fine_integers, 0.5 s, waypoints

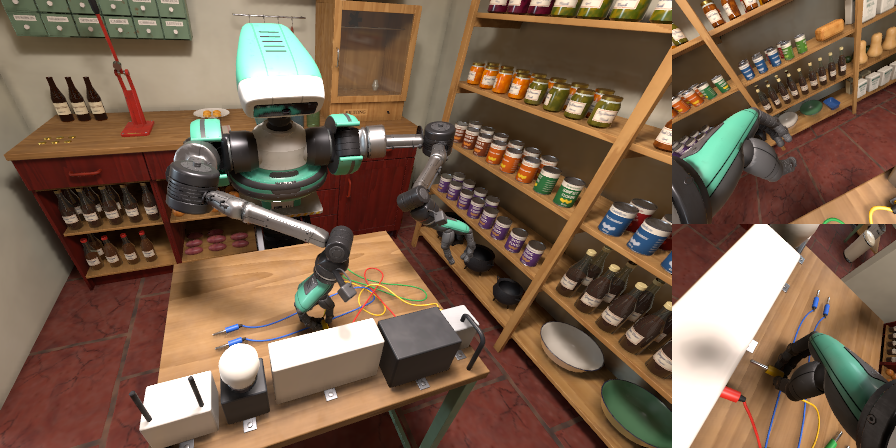R 540 9 49, 2 34 -94, -8 -94 -34, 7, tips 16 35 124, 24 58 125, 6 57 125, -10 43 56, -22 42 51. L 482 409 108, 31 16 -94, -6 -98 -19, 23, tips 15 -27 125, 24 -66 126, 6 -66 125, -10 -40 66, -21 -39 59. Base. Camera 980 -132 658, -77 28 -58, 30 95 5
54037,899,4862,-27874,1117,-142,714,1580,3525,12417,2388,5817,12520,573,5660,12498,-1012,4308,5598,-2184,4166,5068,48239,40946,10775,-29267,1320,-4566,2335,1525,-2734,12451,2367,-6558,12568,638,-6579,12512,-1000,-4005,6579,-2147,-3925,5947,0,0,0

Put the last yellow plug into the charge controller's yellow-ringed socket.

55303,839,4850,-27967,901,-318,0,1669,4740,12021,2278,5222,12327,535,5045,12219,-1065,4269,5547,-2143,4163,5063,48231,40933,10780,-29266,1322,-4565,2326,1536,-2701,12420,2360,-6587,12600,597,-6581,12516,-1002,-4007,6577,-2082,-3929,5898,-4,-3,-1
